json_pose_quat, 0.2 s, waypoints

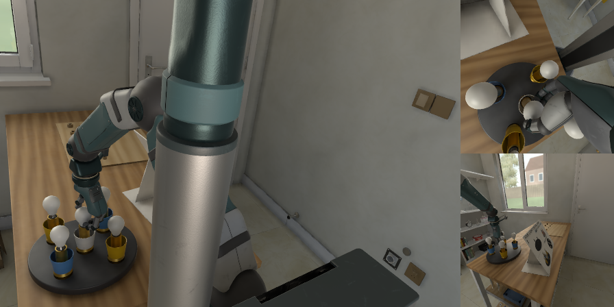R 603 109 155, 55 25 -80, -73 -32 -60, 38, tips 15 19 124, 21 72 125, 3 72 125. Base. Camera -235 280 796, 71 -55 -44, -55 -82 14
{"arm": {"position": [0.603, 0.109, 0.155], "rotation": [0.267, -0.795, 0.516, -0.174], "gripper": 0.038, "thumb": [0.015, 0.019, 0.124], "index": [0.021, 0.072, 0.125], "middle": [0.003, 0.072, 0.125]}, "base": [0.000, 0.000, 0.000]}

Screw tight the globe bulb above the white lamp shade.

{"arm": {"position": [0.604, 0.109, 0.154], "rotation": [0.265, -0.788, 0.526, -0.177], "gripper": 0.023, "thumb": [0.016, 0.033, 0.122], "index": [0.021, 0.064, 0.124], "middle": [0.004, 0.068, 0.125]}}
